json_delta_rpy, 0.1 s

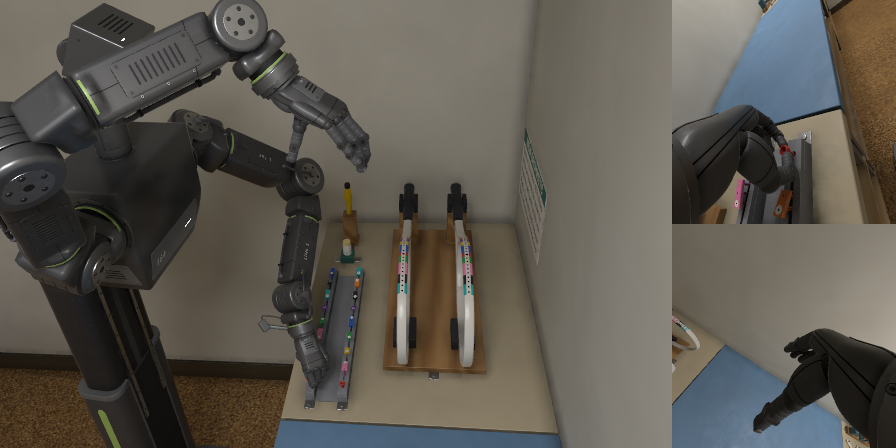R 484 -144 722, 0 0 -100, 100 0 0, 81, tips 13 -10 103, 18 89 104, 3 90 105, -11 90 102, -24 88 86. L 341 40 41, 0 0 -100, -60 80 0, 1, tips 15 -28 90, 16 -47 92, 5 -37 57, -8 -34 51, -17 -33 47. Base. Camera 683 -836 1097, -23 80 -56, 97 22 -8

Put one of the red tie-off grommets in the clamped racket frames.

{"left": {"position": {"x": 1.7, "y": 1.5, "z": 12.7}, "rotation": {"roll": 0.0, "pitch": 0.0, "yaw": 0.5}, "grip": 0.00, "thumb": {"thumb_x": -0.5, "thumb_y": -1.6, "thumb_z": -0.5}, "index": {"index_x": 0.0, "index_y": 1.1, "index_z": 0.2}}}
